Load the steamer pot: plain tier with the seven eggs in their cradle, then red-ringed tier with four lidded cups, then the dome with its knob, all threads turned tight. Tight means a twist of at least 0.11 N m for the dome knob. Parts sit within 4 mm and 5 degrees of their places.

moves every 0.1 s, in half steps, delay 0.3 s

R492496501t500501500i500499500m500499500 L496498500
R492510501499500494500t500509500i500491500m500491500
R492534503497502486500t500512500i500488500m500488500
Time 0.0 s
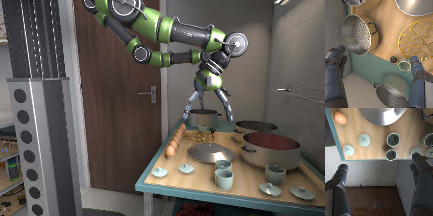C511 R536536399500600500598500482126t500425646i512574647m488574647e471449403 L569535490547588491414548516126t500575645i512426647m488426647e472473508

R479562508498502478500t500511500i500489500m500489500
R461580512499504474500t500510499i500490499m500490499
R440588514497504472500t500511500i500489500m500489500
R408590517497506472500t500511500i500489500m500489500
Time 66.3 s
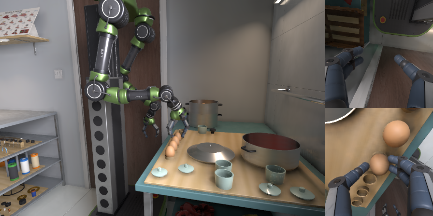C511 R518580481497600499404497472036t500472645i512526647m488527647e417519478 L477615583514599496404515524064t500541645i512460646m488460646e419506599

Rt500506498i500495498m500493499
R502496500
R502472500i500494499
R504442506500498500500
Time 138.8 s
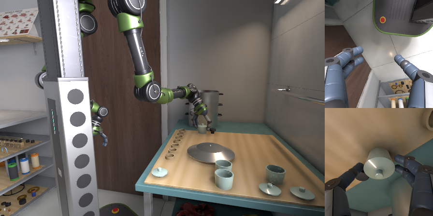C511 R560581520515598512436500577062t500460645i512539646m488539647e481519465 L393615531511599510429515431064t500541645i512460646m488460646e348506491

R498498498i500495500m500495500
Rt500505500i500495500m500495500
Rt500505500i500495500m500495500
Rt500505500i500495500m500499500
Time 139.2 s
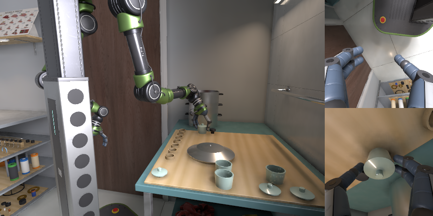C511 R560581520515598512436500577054t500464645i512535647m488535647e481520464 L393615531511599510429515431064t500541645i512460646m488460646e348506491

Rt500502500i500499500m500498500
Rt500506499i500495499m500494499
Rt500511497i500491498m500490498
Rt500513497i500490498m500489498
R498494500t500514497i500489498m500488498
R500470500
R500440500
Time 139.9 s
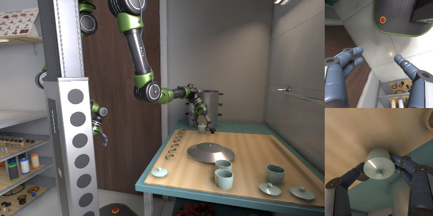C511 R560581520515598512436500577048t500467645i512532646m488533647e481520464 L393615531511599510429515431064t500541645i512460646m488460646e348506491

R502402502
R501374504
R502350511500498500500
R506340515
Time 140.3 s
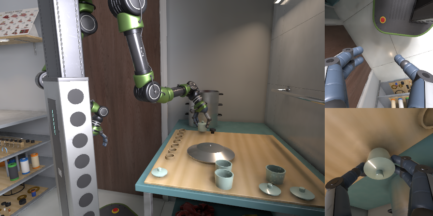C511 R560575520515598512436500577048t500467645i512532646m488533647e481520464 L393615531511599510429515431064t500541645i512460646m488460646e348506491

R510334526500496500500
R516336535500496500500
R523342553500492500500
R529352570500492500500
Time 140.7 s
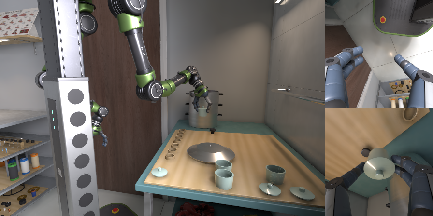C511 R561550522515598512436500576048t500467645i512532646m488533647e483519467 L393615531511599510429515431064t500541645i512460646m488460646e348506491

R539374594500488500500
R548400614500488500500
R557442631500486500500
R561480642500484500500
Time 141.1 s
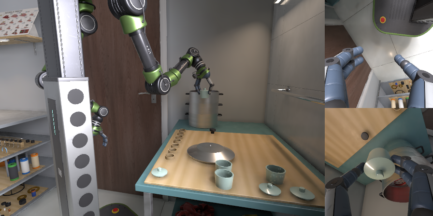C511 R565524531514598513432500574048t500467645i512532646m488533647e493513479 L393615531511599510429515431064t500541645i512460646m488460646e348506491

R561524642500486500500
R560552636502488498500
R552576622502490498500
R543586603502490498500
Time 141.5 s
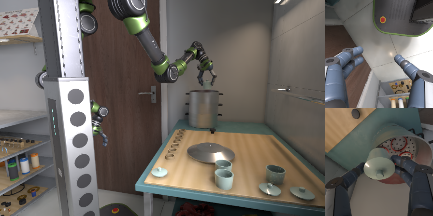C511 R576516557512598513426500567048t500467645i512532646m488533647e507495499 L393615531511599510429515431064t500541645i512460646m488460646e348506491

R530582574
R519566546
R507542521
R501520506
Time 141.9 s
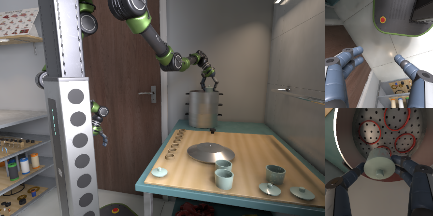C511 R584528575511598513422501563048t500467645i512532646m488533647e511483508 L393615531511599510429515431064t500541645i512460646m488460646e348506490

hold
hold
hold
hold
